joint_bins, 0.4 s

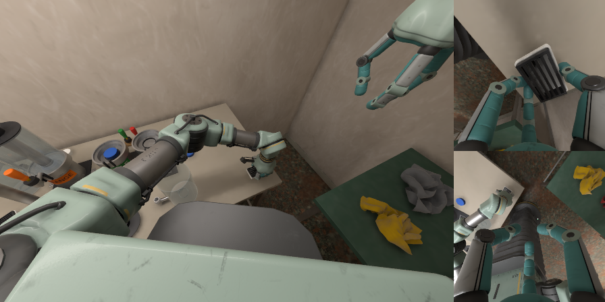R joints 126 49 -87 108 -112 142 -25, 384 -253 1352, 0 0 -100, -82 -58 0, 32, tips 0 -24 147, 20 12 146, -21 12 146. L joints 72 -7 -105 72 -129 86 89, 444 -118 878, 1 0 -100, 86 51 1, 39, tips 0 60 148, 9 -7 147, -8 -7 147. Torso joints 499. Base. Camera 100 4 1525, 58 6 -81, 10 -100 0

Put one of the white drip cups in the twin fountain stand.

128 128 128 128 128 128 128 57 128 128 128 128 128 128 128 128 128 161 144 141 155 145 149 121 42 128 128 128 128 128 128 128 128 128 128 128 128 128
